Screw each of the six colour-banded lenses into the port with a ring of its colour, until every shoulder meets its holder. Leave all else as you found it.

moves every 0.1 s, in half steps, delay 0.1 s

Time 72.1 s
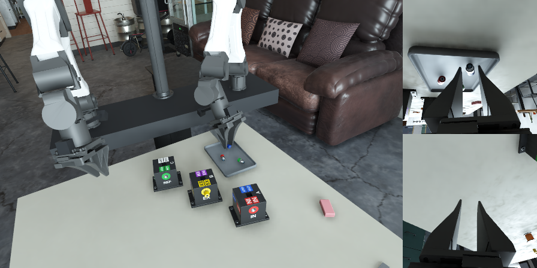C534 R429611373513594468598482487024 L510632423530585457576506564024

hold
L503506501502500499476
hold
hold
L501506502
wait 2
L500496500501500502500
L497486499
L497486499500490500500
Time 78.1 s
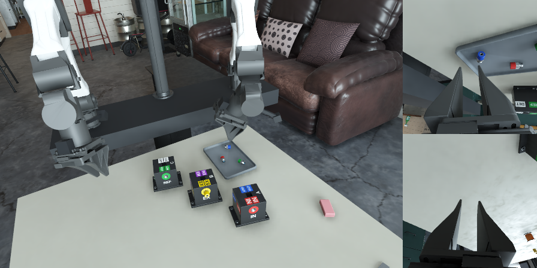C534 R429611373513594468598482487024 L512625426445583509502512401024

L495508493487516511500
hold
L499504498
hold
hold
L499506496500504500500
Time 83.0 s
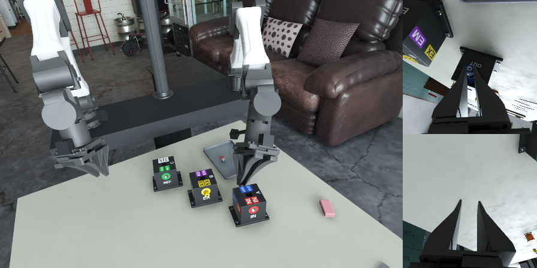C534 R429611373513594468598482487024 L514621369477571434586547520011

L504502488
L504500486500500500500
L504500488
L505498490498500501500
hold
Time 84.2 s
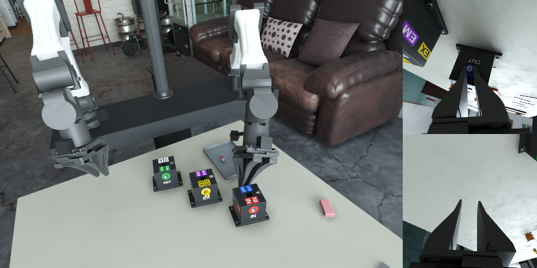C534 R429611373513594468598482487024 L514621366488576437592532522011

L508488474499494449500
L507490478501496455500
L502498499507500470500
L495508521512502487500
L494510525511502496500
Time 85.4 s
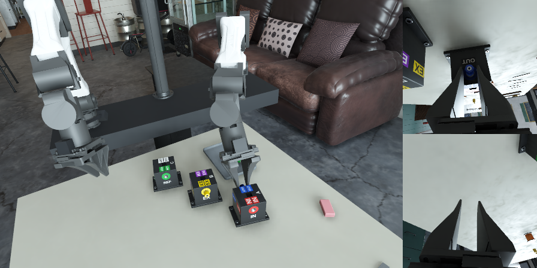C534 R429611373513594468598482487024 L515622366516580442597498524021

hold
L501492496491500503500
L502494493486500507500
L500494494482500508500
L504494494482500508496
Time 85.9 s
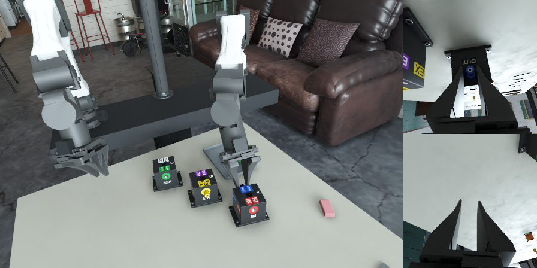C534 R429611373513594468598482487024 L515622366514578439597501524021

L511502500
L516510503496498501500
L521518505501496497500
L526522508504496494500
L531532510506494494500
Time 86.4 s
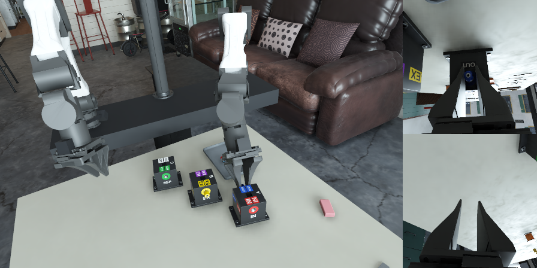C534 R429611373513594468598482487024 L516624365512573433597506524017

L536542513507492491500
L542552517509492490500
L538554518
L507536508505496496500
L475512496499502504500
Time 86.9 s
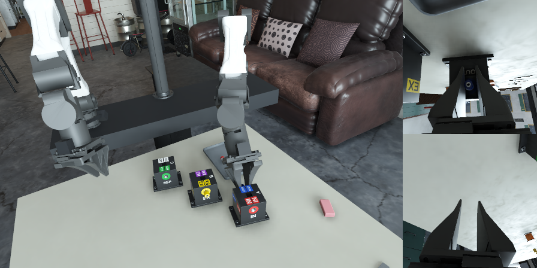C534 R429611373513594468598482487024 L516628365512573432597505523017

L454490484491508510500
L444470473486510513500
L446462472485510512500
L455456473485510512500
L457448473
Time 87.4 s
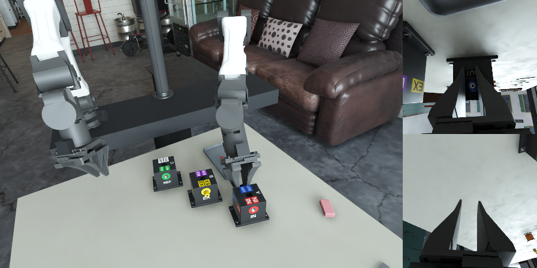C534 R429611373513594468598482487024 L513627365509572432597509522017

L457440473
L457430473
L462430475486508509500
L492452488492504503500
L527482503500498494500
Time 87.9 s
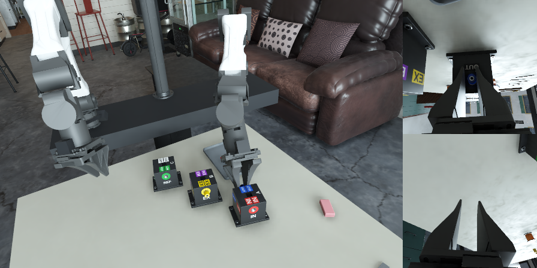C534 R429611373513594468598482487024 L514623365510573433597508523017

L544504512505492490500
L553518518508490487500
L555524519508488487500
L555532519
L553540519
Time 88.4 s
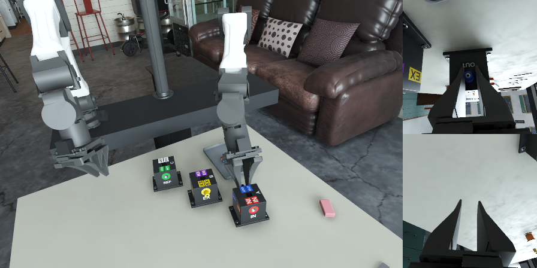C534 R429611373513594468598482487024 L516624365512574434597505523017

L553546519
L556552521
L549554519511490488500
L513534508506494494500
L477508495499502503500
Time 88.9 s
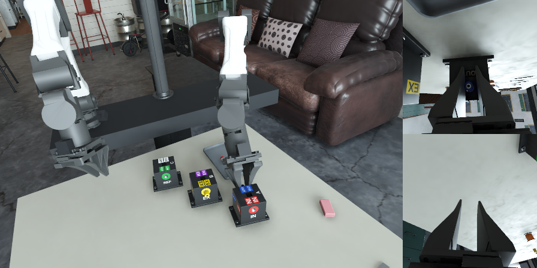C534 R429611373513594468598482487024 L516628365512573432597506523017

L453484480491506510500
L443466469486510513500
L445458469485510512500
L452452470484510510500
L454446472
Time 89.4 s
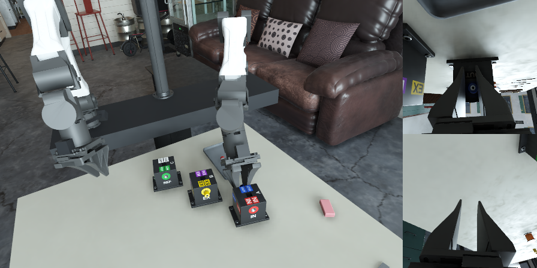C534 R429611373513594468598482487024 L513627365509573432597509522017

L454438472
L456428471
L457422473
L457428473
hold
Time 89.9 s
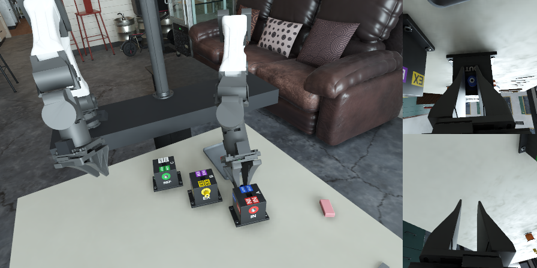C534 R429611373513594468598482487024 L513624365509573432597509522017

hold
hold
L491466486492504501500
L524484502500498494500
L546498511504492488500
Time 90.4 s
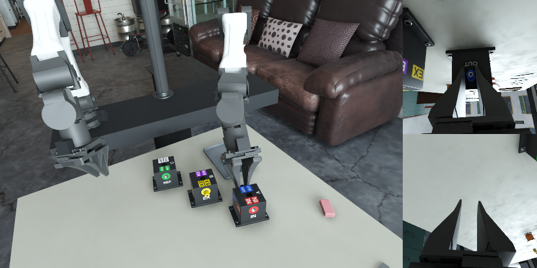C534 R429611373513594468598482487024 L515624365511574434597506523017

L552510516506490487500
L555520517508488487500
L555528517
L555538517
L555546519
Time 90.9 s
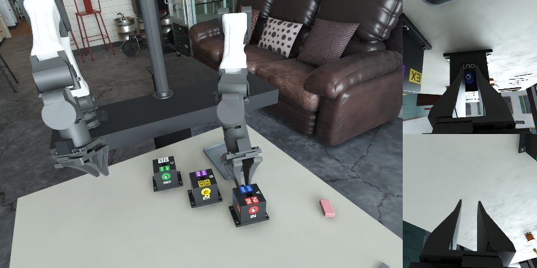C534 R429611373513594468598482487024 L516625366512574434597505523017

L555554519
L548554517509490488500
L515536505504494494500
L478510493497502503500
L455480480491506510500
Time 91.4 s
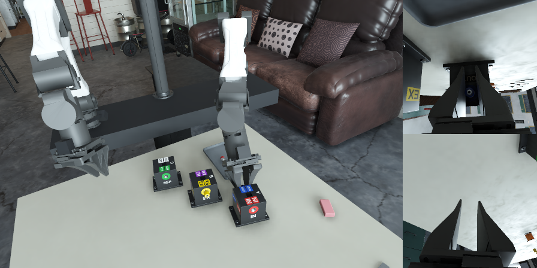C534 R429611373513594468598482487024 L514629365510573432597508522017

L450462473485510512500
L452454472484510510500
L456446471
L456438471
L458430472
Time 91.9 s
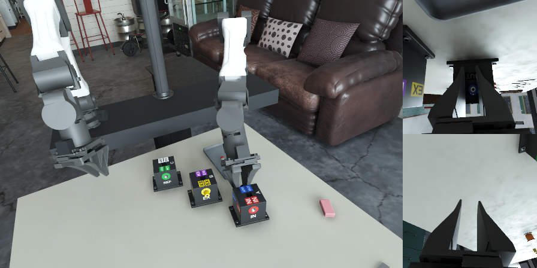C534 R429611373513594468598482487024 L513628365509573432597509522017

L458424472
L464424475
L492450488490504501500
L524480502500496494500
L547504513506492487500
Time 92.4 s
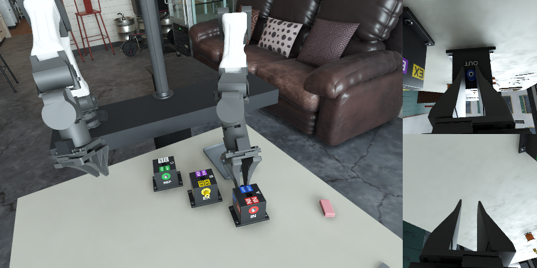C534 R429611373513594468598482487024 L515623365510573433597507523017

L554514515508490487500
L557522518508488487500
L555530519
L555538519
L555546519
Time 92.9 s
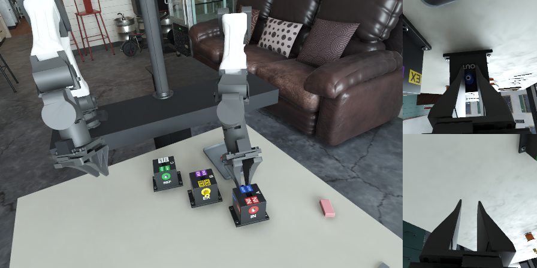C534 R429611373513594468598482487024 L516625366512573433597505523017

L555552519
L549554519511490488500
L513534508505496496500
L477508493499500503500
L452484483491506510500
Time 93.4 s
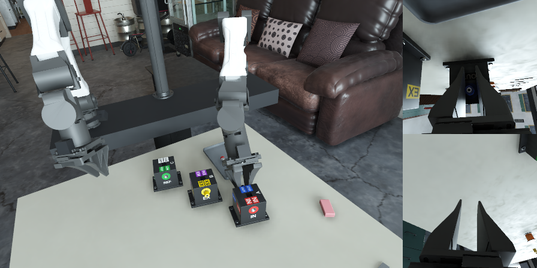C534 R429611373513594468598482487024 L515629365511573432597507523017

L445466475486510513500
L446458472483512512500
L453450474
L455442473
L457432475
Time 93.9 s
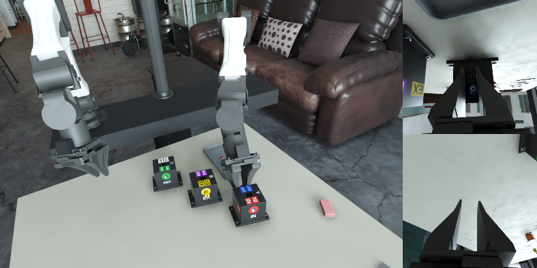C534 R429611373513594468598482487024 L513627365509573432597509522017

L457424475
L462426475484508510500
L492454490492504503500
L525486506502498493500
L546510516507492489500
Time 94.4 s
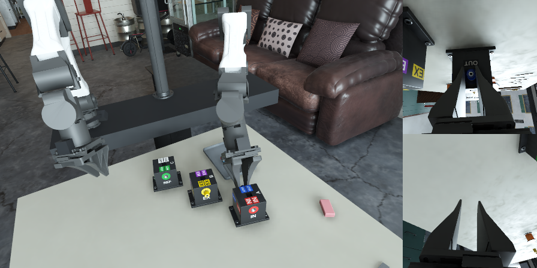C534 R429611373513594468598482487024 L515623365511573433597506523017

L554522521510488486500
L556528521
L554536521
L554542521511488488500
L554548521
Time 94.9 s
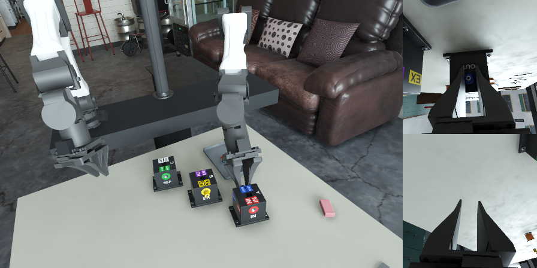C534 R429611373513594468598482487024 L516625366512573433597506523017

L554556521
L549556519511490488500
L513536508507496495500
L475510494499500504500
L448480480491506510500
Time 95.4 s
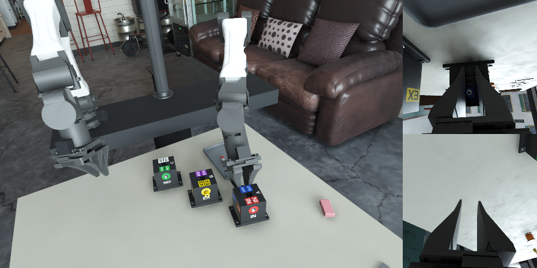C534 R429611373513594468598482487024 L515630365511573433597506523017

L443460471485510512500
L446452472483510512500
L450446471
L452436472
L452428472
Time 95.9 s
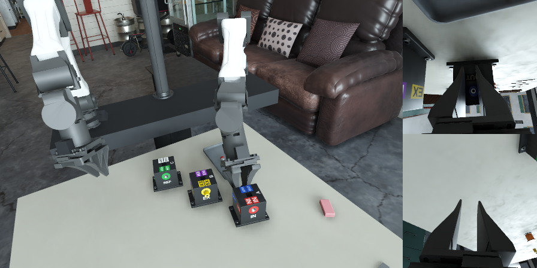C534 R429611373513594468598482487024 L513628365510573432597508523017

L452422472482512510500
L452420472
L452428472
hold
hold
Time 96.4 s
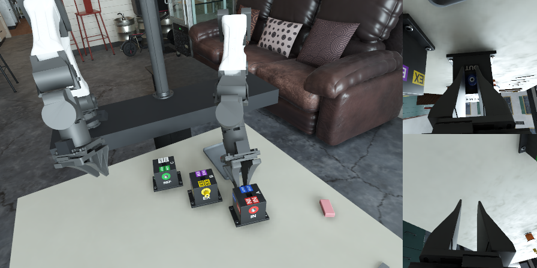C534 R429611373513594468598482487024 L513624365509574433597508522017

hold
R527500497497492503500 L476430498489504504500
R558502497495482504500 L501422527497498499500
R590502496491474505500 L532430556504492501500
R606502499489470506500 L562460574512486504500
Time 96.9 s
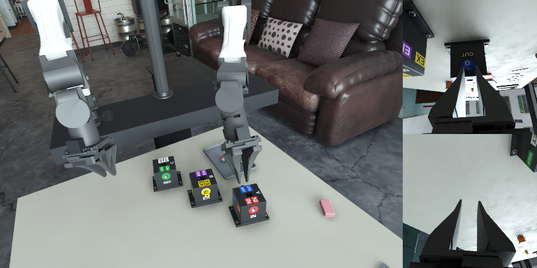C534 R436611373514593467599483495024 L515615369512573433597506524017

R615502507489466506500 L583494592520484508500
R617502514489466506500 L596510600524480509508
R618504522489468506500 L594508605522478509500
R620506528489470504500 L586496601518480510500
R616510534489470504500 L577490600517480511500
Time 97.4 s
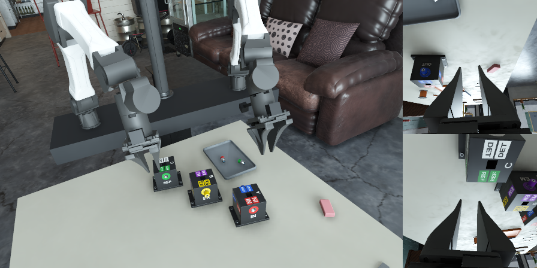C534 R465612376520591463597489523024 L536613391516584448591507540025

R611512540488468502500 L574490603517480511500
R611516544488468502500 L567492608517480513500
R612520548488470502500 L564494609516478516500
R611526550490472501500 L550494595513482514500
R610530553490472501500 L536496579510486511500
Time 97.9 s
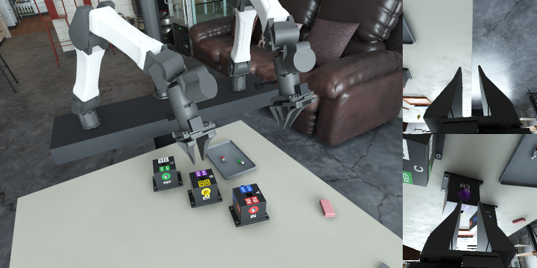C534 R493615387528588461587493548024 L554611416515591463582510557025

R606532556490472501500 L522496556507490508500
R600532561489472500500 L514498540505492507500
R580530555491476499500 L507498521
R560528545492482501500
R540526530494488500500
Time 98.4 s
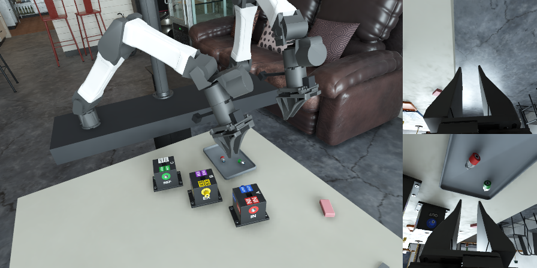C534 R517623402538584461574498567024 L559611426513594468577511563025

R523522517496492501500
R512514511
hold
hold
R502514493500500500500
R503526490502500499500
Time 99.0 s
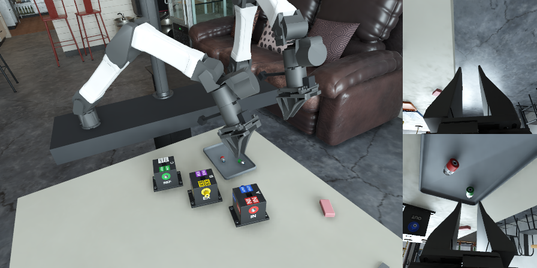C534 R520625404539584462572499570024 L559611426513594468577511563025

R505532496
R501530497
R499524496
R497520499
hold
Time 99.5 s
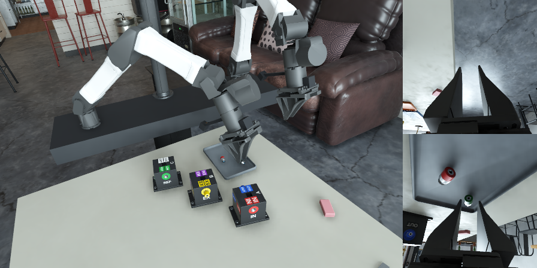C534 R521630403539584462572498570024 L559611426513594468577511563025

hold
hold
R495508498
R492506496500500500500
hold
hold
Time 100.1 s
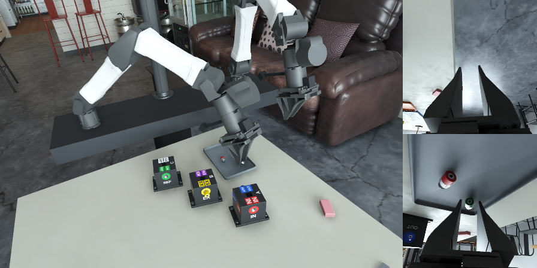C534 R521631403540583462572497570024 L559611426513594468577511563025

R496504499501498502476
hold
hold
R496502501
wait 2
R497494499
R500484500500502500500
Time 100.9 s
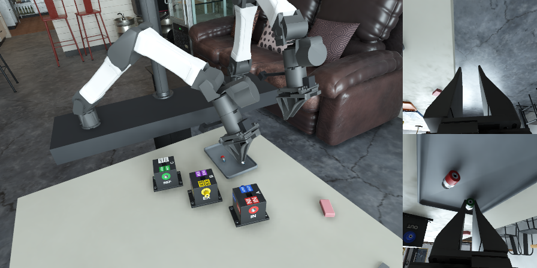C534 R521631403540583462571498570011 L559611426513594468577511563025

R501486502500510500500
R501490497500522500500
R506492498500540500500
R506496500499554498500
R503502501500562500500
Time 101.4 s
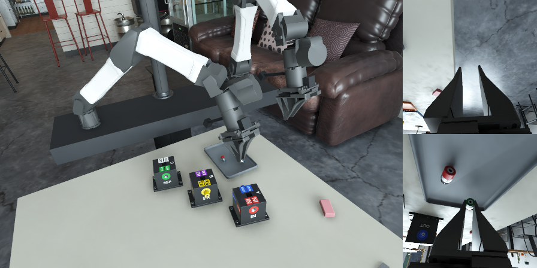C534 R521629403529584454586497550011 L559611426513594468577511563025

R496506501503564501500
R497508499503566501500
R497506499501564502500
R496510499499556498500
R491516503498544494500
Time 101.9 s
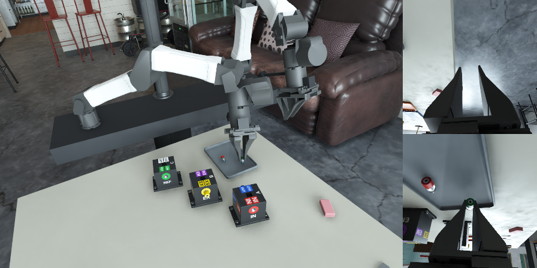C534 R522629402504584446600494498011 L559611426513594468577511563025

R487522505500524500500
R495522504501510502500
R497522503
R494522502501500504516
hold
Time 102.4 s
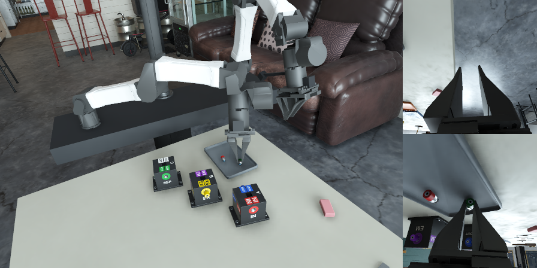C534 R520631402499584446599493487019 L559611426513594468577511563025

R502512506
hold
hold
R498508501
R498504501500500500500
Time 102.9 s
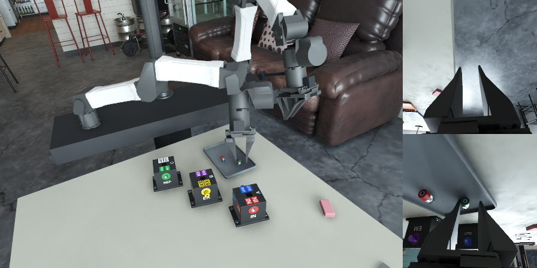C534 R521631402499584446599493488027 L559611426513594468577511563025

R506486504499500496500
R511470500498500494500
R509474497498500494500
hold
hold
